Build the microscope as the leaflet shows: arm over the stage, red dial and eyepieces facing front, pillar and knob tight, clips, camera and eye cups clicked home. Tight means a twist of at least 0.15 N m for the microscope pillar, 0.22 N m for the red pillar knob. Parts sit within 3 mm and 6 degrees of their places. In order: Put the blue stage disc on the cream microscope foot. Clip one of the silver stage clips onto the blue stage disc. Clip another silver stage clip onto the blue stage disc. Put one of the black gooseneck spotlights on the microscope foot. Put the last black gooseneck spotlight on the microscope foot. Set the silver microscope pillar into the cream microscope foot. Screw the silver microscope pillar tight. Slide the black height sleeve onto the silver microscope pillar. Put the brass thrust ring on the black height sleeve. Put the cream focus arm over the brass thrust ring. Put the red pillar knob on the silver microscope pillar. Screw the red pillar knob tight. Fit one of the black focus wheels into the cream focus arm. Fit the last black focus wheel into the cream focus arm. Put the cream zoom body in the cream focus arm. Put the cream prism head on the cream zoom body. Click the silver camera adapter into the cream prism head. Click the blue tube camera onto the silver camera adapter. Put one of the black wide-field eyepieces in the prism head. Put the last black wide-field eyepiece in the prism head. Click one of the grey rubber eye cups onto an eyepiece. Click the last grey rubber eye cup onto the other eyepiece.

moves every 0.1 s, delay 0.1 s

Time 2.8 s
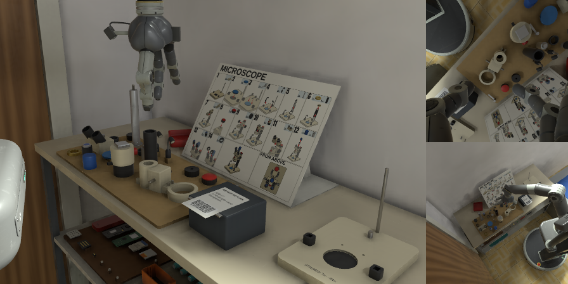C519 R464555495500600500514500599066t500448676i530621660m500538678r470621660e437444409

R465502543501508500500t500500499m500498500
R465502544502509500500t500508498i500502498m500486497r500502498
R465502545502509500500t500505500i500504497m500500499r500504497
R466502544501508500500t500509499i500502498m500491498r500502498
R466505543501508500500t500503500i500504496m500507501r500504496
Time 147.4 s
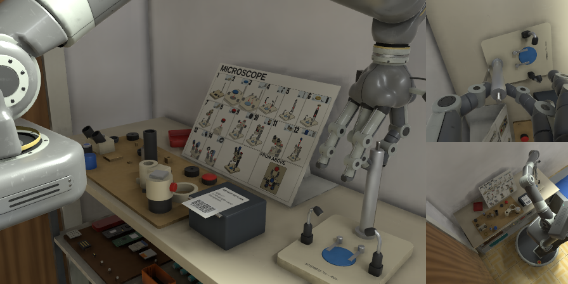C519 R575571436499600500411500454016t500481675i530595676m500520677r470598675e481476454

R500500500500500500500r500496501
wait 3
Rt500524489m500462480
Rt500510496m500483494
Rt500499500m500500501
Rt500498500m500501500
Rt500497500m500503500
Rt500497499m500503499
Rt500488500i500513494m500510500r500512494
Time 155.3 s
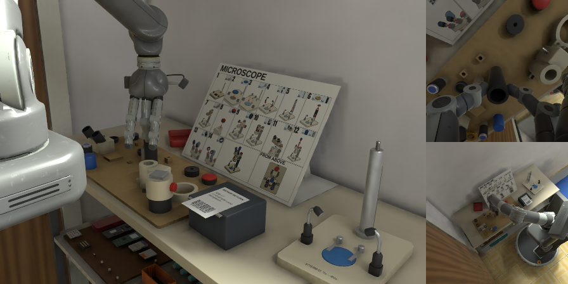C519 R458589524499600495491495401028t500474675i530612667m500525677r470611667e401463471

R502491499i500492505r500492505
R505480497i500492505r500492505
R516475487i500492504r500493504
R530476477
R541477470500500500500
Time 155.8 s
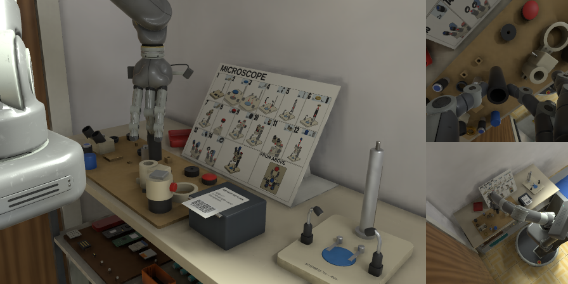C519 R463581520499600495491495400028t500474675i530599674m500525677r470600674e403459467

R544478467i500496501r500498501
R544478466
R544478466
R545478466
R545478466
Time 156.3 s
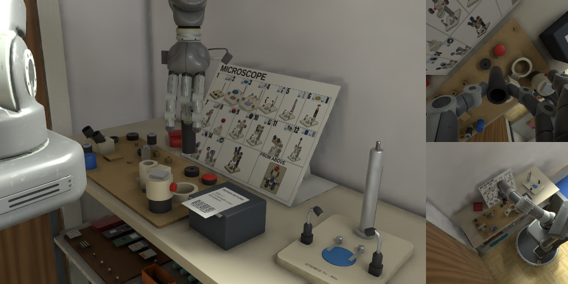C519 R488569502499600496491496400028t500474675i530594676m500525677r470598675e415451459

R545479467
R544479467
R544479466
R545478466
R545478466
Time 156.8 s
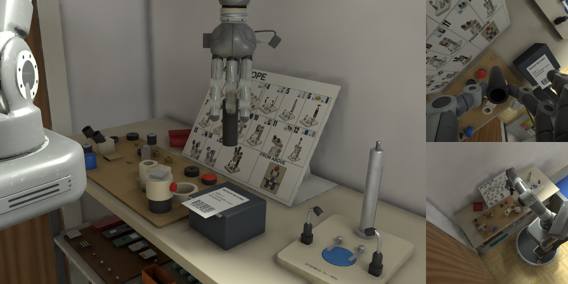C519 R512557483499600496491496400028t500474675i530594676m500525677r470598676e428447453

R544479467500499500500
R544479466
R545479466
R545479467
R544479467
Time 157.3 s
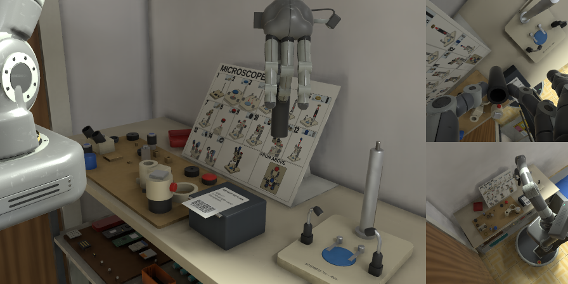C519 R537545464499600496492496400028t500474675i530594676m500525677r470598676e443447450

R544478466
R544478466500500499500
R545479466
R544480466
R541488469
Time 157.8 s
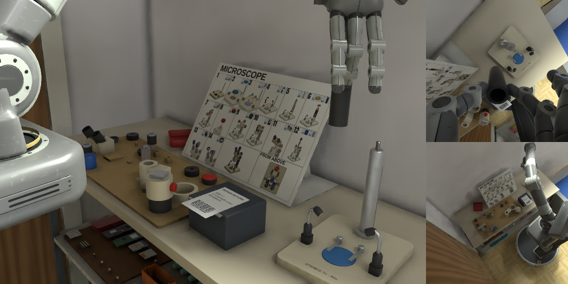C519 R562533445499600495492495400028t500474675i530594676m500525677r470598676e462453445

R535498473
R523510483
R511518492
R503514498
hold
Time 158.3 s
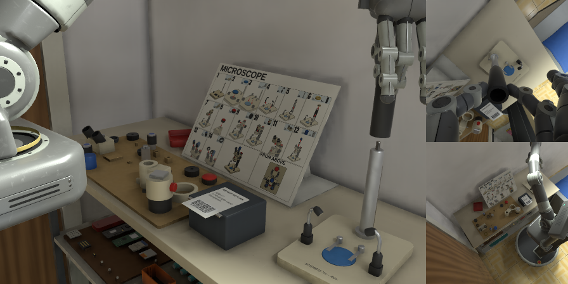C519 R575536435499600496492496400028t500474675i530594676m500525677r470598676e477461441

hold
hold
hold
hold
R500501500
R500503500
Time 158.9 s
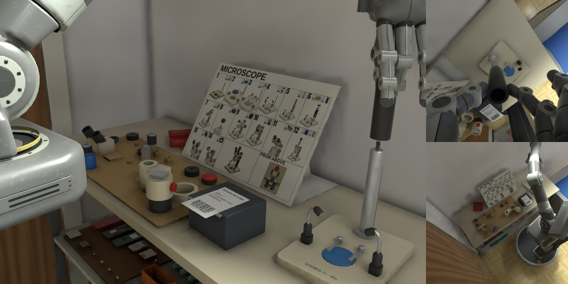C519 R575537435499600496492496400028t500474675i530594676m500525677r470598676e477461441

R500504501500500501500
R500504501
R500505500
R499505500
R499505500
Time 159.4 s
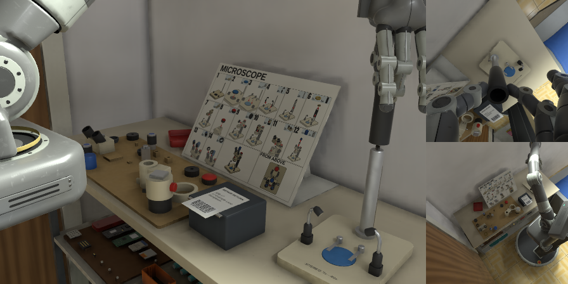C519 R575539435499600496492496400028t500474675i530594676m500525677r470598676e478462441

R500505500
R500504500
R500504500
R500505500
R500505500
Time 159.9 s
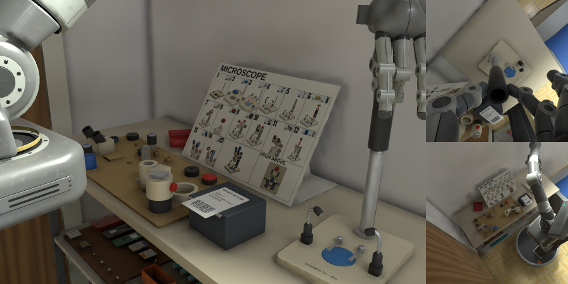C519 R575542435499600496492496400028t500474675i530594676m500525677r470598676e478462442

R500504500
R499504500
R500504500
R500502500
hold
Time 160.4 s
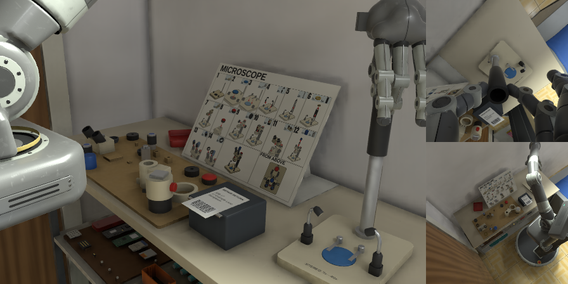C519 R575545435499600496492496400028t500474675i530594676m500525677r470598676e478463442

hold
R500512500
R500526500
R500534500
R500534500
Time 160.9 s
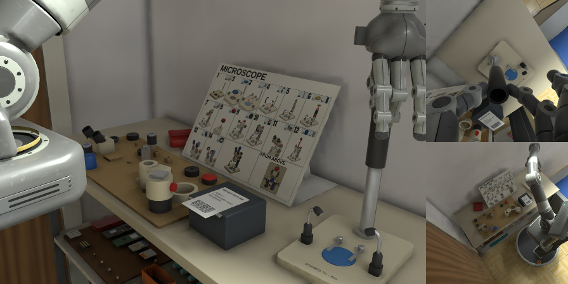C519 R575552435498600496492496400028t500474675i530594676m500525677r470598676e479464443

R500533500500500500500e506513509
R500533500
R500534500
R500534499
R500533500
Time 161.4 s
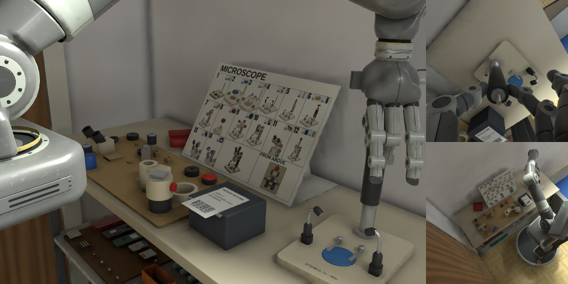C519 R575571435498600496493496400028t500474675i530594676m500525677r470598676e483471447

R499531500
R499525500
R500517500
R500509500
hold
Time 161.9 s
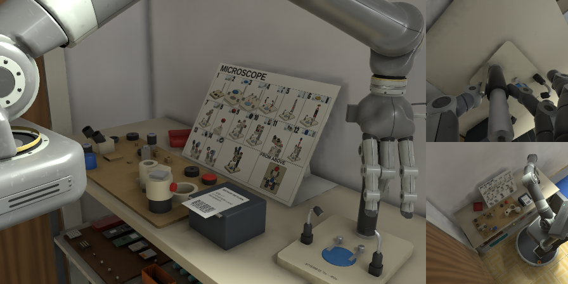C519 R575585435498600496493495400028t500474675i530594676m500525677r470598676e486477449

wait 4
R500500501
hold
hold
hold
Rt500515495m500476491
Rt500499500m500499500
Rt500498500m500501500
Rt500497500m500502500
Rt500497500m500503500
Rt500492500i500509496m500507500r500508496
